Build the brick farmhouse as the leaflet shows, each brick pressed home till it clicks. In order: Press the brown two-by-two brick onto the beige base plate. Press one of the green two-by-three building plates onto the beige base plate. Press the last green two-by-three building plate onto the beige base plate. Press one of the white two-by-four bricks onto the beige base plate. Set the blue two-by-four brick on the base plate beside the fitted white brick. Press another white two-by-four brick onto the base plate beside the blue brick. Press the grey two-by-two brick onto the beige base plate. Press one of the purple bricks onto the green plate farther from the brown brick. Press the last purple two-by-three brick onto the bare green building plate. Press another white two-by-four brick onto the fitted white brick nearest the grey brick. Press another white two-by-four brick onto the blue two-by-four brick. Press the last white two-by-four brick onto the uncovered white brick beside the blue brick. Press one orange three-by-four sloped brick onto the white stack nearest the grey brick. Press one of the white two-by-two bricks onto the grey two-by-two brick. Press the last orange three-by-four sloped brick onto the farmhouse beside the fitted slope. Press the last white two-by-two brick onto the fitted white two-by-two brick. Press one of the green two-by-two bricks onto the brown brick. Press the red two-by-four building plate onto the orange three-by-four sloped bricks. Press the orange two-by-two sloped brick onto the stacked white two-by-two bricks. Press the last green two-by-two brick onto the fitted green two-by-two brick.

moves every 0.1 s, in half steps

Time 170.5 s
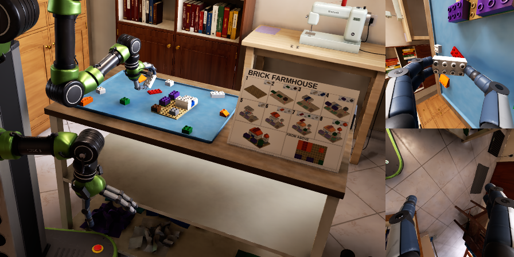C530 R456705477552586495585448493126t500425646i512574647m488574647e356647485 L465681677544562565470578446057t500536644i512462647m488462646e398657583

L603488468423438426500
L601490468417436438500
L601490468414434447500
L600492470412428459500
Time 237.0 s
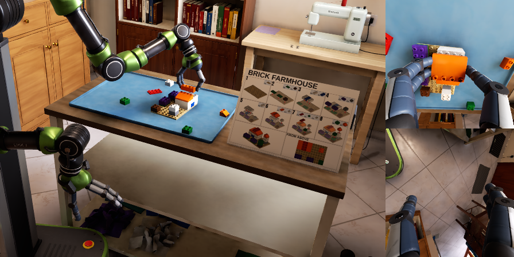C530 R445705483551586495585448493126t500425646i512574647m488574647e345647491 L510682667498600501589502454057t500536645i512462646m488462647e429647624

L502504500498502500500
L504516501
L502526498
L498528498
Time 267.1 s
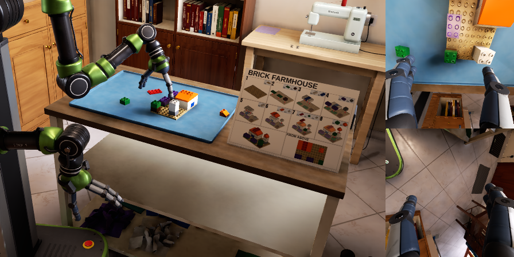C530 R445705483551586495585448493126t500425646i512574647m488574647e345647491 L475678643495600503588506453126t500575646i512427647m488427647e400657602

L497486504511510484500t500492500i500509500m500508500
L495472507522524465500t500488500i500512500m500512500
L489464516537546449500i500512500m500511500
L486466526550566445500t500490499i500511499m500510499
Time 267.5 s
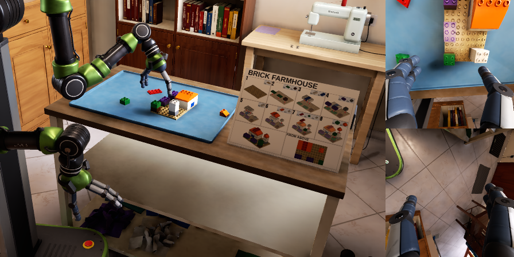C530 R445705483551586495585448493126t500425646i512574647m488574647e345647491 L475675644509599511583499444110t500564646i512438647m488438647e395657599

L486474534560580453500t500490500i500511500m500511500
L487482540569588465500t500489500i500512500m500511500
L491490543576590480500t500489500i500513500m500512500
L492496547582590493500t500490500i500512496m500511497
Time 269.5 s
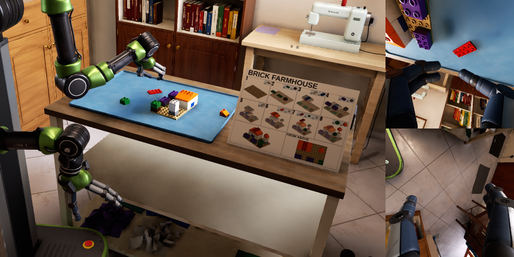C530 R444705483551586495585448493126t500425646i512574647m488574647e345647491 L471681684538583540413517547030t500524629i512476630m488477631e400657603

L496540550479590580500
L496544546467584574500
L496546538457568562500
L498544526457548550500
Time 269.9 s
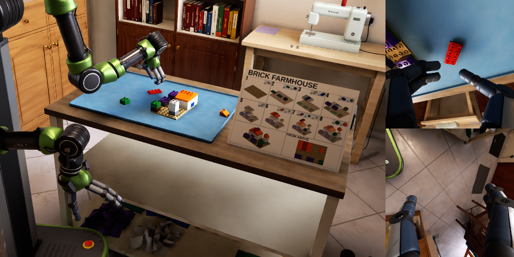C530 R445705483551586495585448493126t500425646i512574647m488574647e345647491 L470688690516597518438496578031t500525629i512476631m488477631e411655613

L498530514468528531500
hold
hold
hold
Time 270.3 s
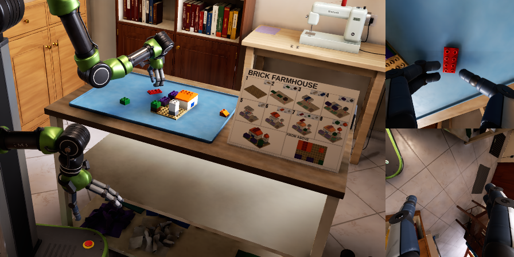C530 R445705483551586495585448493126t500425646i512574647m488574647e345647491 L470693692500600500452500588031t500525629i512476631m488477631e416652619

L498498498500500500500
hold
hold
L500520500
L498540498
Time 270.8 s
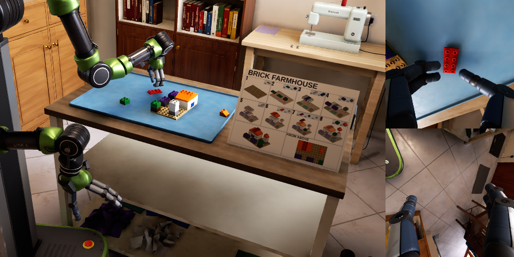C530 R445705483551586495585448493126t500425646i512574647m488574647e345647491 L470693692500600500452500588031t500525629i512476631m488477631e416652619

L498552498
L498548498
L498532498
hold
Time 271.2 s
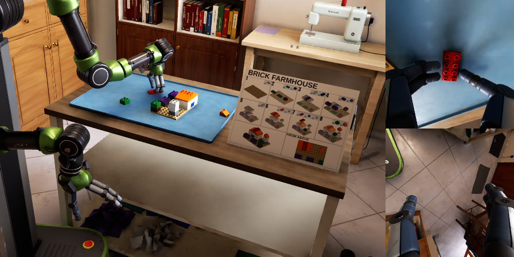C530 R445705483551586495585448493126t500425646i512574647m488574647e345647491 L470700692500600500452500588031t500525629i512476631m488477631e416653618

hold
hold
hold
Lt500495500i500505500m500505500
hold
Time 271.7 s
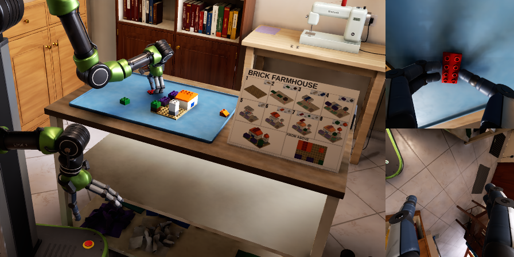C530 R445705483551586495585448493126t500425646i512574647m488574647e345647491 L470702692500600500452500588027t500523629i512478631m488478631e416653618

Li500505500m500505500
Lt500495500i500505500m500505500
Lt500496500i500505500m500505500
Lt500496500i500505500m500505500
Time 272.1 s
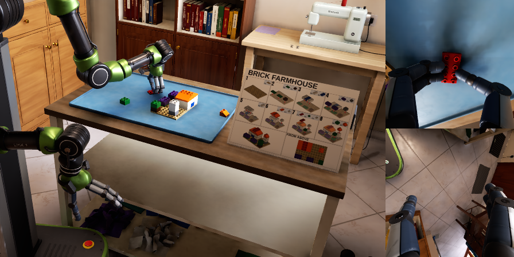C530 R445705483551586495585448493126t500425646i512574647m488574647e345647491 L470702692500600500452500588018t500518629i512483631m488483631e415653618

Lt500499500i500501500m500501500
Lt500497498i500502498m500502498
Lt500496497i500502498m500503498
Lt500495497i500503498
Li500503499m500503499
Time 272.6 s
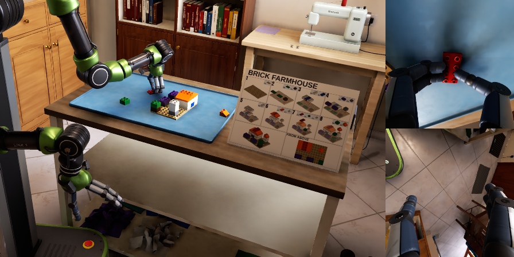C530 R445705483551586495585448493126t500425646i512574647m488574647e345647491 L470702692500600500452500588015t500516628i512484630m488485630e416653618

Li500503499m500503499
Lt500496499i500504499
Lt500495498m500504498
Li500504498
hold
L500494500t500494497i500505498m500505498
L500474500
L505450495500504500500
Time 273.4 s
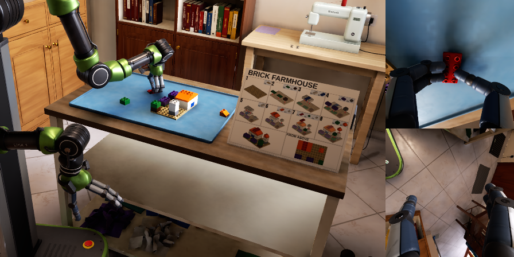C530 R445705483551586495585448493126t500425646i512574647m488574647e345647491 L470700692500600500452500588014t500516629i512485630m488485630e416653618

L526428476500522500500
L554420454500542500500
L580424432500562500500
L597432419500574500500
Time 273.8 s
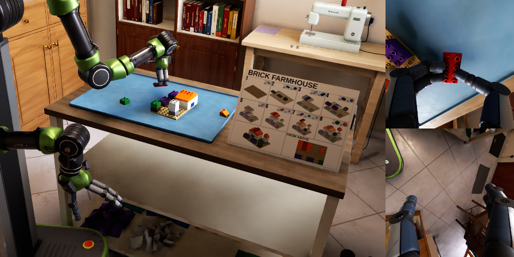C530 R445705483551586495585448493126t500425646i512574647m488574647e345647491 L478688685500600500473500596014t500516629i512485630m488485630e417653617

L604442412500582498500
L608450411500584498500
L609460409500584498500
L606472410500582498500
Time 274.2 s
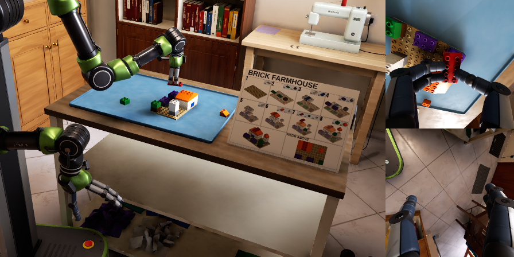C530 R445705483551586495585448493126t500425646i512574647m488574647e345647491 L493682673500600501512499599014t500516629i512485630m488485630e421652613

L590488424500568498500
L568502442500552498500
L540508464500532498500
L522508479500518500500
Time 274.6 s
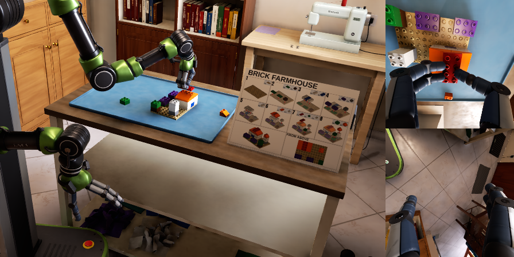C530 R445705483551586495585448493126t500425646i512574647m488574647e345647491 L506681662500600501545499589014t500516629i512485630m488485630e424652611

hold
hold
hold
L498498500498500498500
L498498500
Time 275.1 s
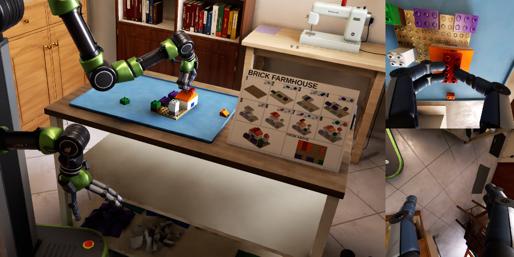C530 R445705483551586495585448493126t500425646i512574647m488574647e345647491 L507682661500600501547499588014t500516629i512485630m488485630e424652611

hold
L498498500500500500500
hold
hold
L498508498502500500500
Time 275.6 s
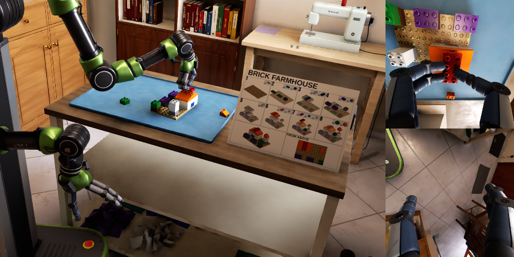C530 R445705483551586495585448493126t500425646i512574647m488574647e345647491 L507681662500600500547499588014t500516629i512485630m488485630e424652611

L499518496502502500500
L497520495
L495516495
L494510499
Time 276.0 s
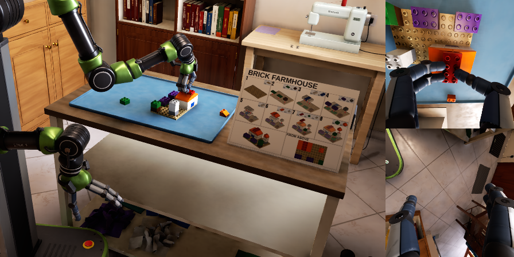C530 R445705483551586495585448493126t500425646i512574647m488574647e345647491 L507684661500600501547499588014t500516629i512485630m488485630e423652611

L496506501
L499502504
L503502505
L504502501
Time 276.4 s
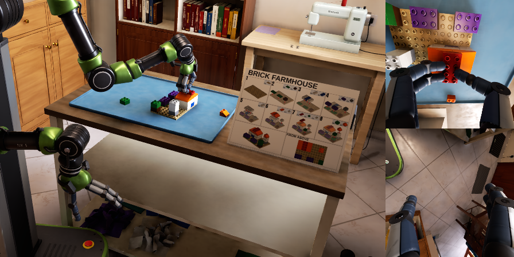C530 R444705483551586495585448493126t500425646i512574647m488574647e345647491 L507685661500600501547499588014t500516629i512485630m488485630e423652611

L503502496
L501502494
L499502494
L496502497
L496502501
hold
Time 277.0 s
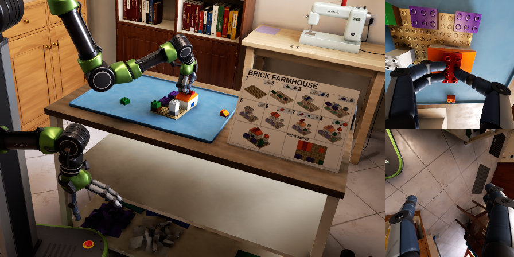C530 R445705483551586495585448493126t500425646i512574647m488574647e345647491 L507685661500600501547499588014t500517629i512485630m488485630e423652611

L498504500
L498514498
L498524498
L498534498500500500500
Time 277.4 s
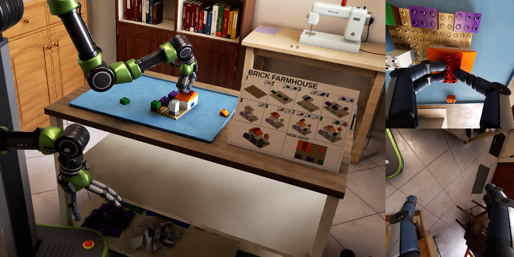C530 R444705483552586495585448493126t500425646i512574647m488574647e345647491 L507685661501600502548498588014t500517628i512485630m488485630e422652611

L498540498502500498500
L498538498
hold
hold
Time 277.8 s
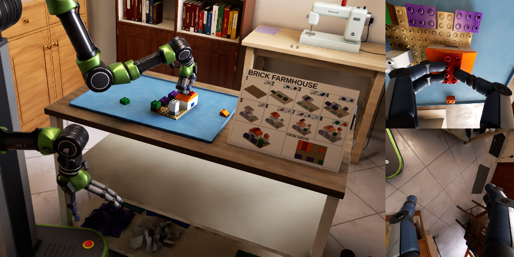C530 R444705482552585496585448492126t500425646i512574647m488574647e345647491 L507686661502600504547496588015t500517627i512484629m488485629e421652610

L498530500497500504500
L498516500495500503500
L498504500495500505500
L498500500
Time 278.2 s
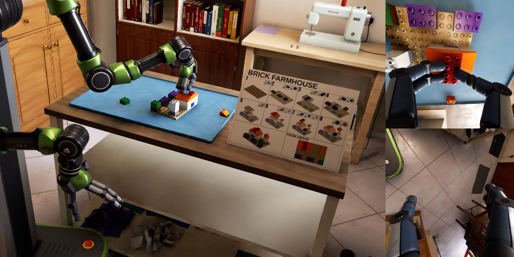C530 R444705483552586495585448493126t500425646i512574647m488574647e345647491 L507686661501600503547497588015t500517628i512485630m488485630e422652610

hold
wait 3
L498500498t500497499i500503499m500503499
L498498498t500500499i500500499m500500499
L498496498t500502500i500498500m500498500
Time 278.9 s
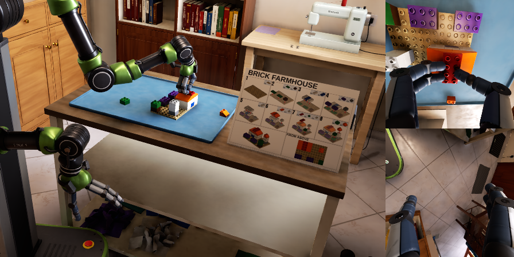C530 R445705483551586495585448493126t500425646i512574647m488574647e345647491 L507686661500600502547498588015t500517628i512485630m488485630e422652610

L500492500t500503500i500496500m500497500
L500478500t500504500i500495500m500495500
L498462500t500506500i500493500m500493500
L498454500t500505501
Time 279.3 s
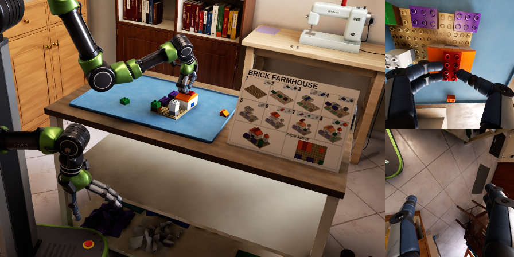C530 R445705483551586495585448493126t500425646i512574647m488574647e345647491 L507685661500600502547498588021t500520628i512481630m488481630e423652611

L498456500t500504501
L498468500
Lt500501501m500499501
hold
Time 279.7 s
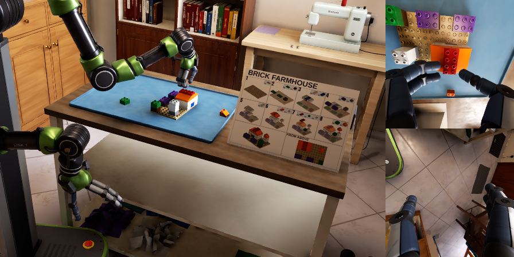C530 R445705483551586495585448493126t500425646i512574647m488574647e345647491 L507678661500600502547498588031t500525629i512476630m488477630e424651611

hold
hold
Lt500501500i500499501
Lt500507506i500494506m500494505
Lt500522515i500479515m500479514
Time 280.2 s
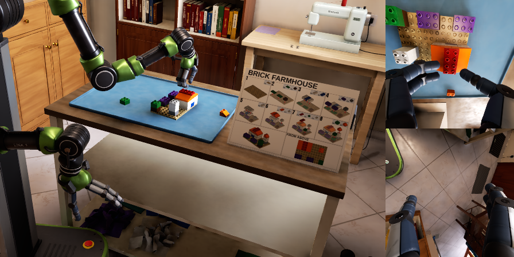C530 R445705483551586495585448493126t500425646i512574647m488574647e345647491 L507678661500600502547498588038t500529633i512473634m488473634e424651611

L498498498t500539516i500462516m500461516
Lt500539511i500457510m500457510
hold
Lt500514499i500485499m500485499
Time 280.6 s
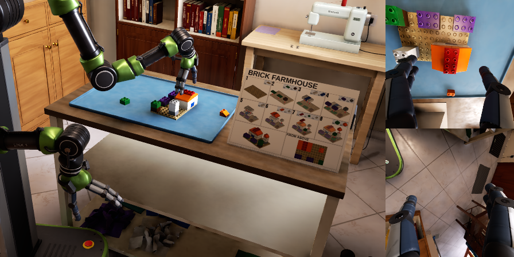C530 R445705483551586495585448493126t500425646i512574647m488574647e345647491 L507678661500600502547498588124t500570647i512428647m488428647e424651611

Lt500507498
Lm500499500
L502496498t500497499i500504500m500504500
L522490491500502500500t500488500i500512500m500512500
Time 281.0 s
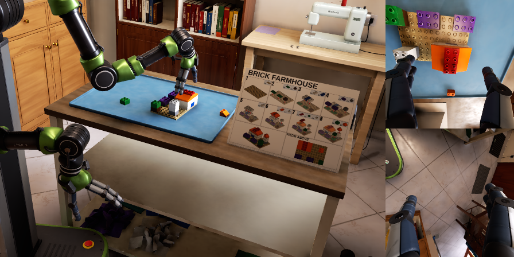C530 R445705483551586495585448493126t500425646i512574647m488574647e345647491 L507678661500600502547498588126t500572646i512429647m488428647e424651611

L548484482t500488500
L583488467500504500500t500489499i500510499m500510499
L609502457500506500500t500489499i500510499m500510499
L628516450t500488500i500511500m500511500
